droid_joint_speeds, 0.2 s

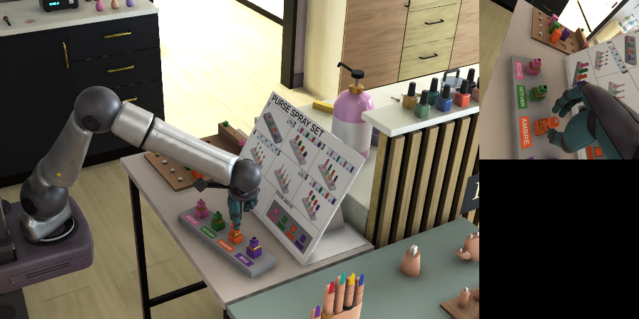R joints 54 36 22 84 25 71 -110, 491 -208 89, 1 0 -100, 42 91 0, 27, tips 15 26 124, 24 67 126, 7 68 126, -10 40 66, -22 39 59. Torso joints 558. Base. Camera -84 -1344 1033, 39 76 -51, 89 -45 1

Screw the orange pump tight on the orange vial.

[-0.18, 0.31, 0.11, -0.51, -0.47, 0.73, -0.60, 0.72, 0.000, 0.000, 0.000, 0.000, 0.000, 0.000, 0.000, 0.000, 0.000, 0.000, 0.000, 0.000, 0.000, 0.000, 0.000, -0.001, 0.000, 0.000, 0.00]
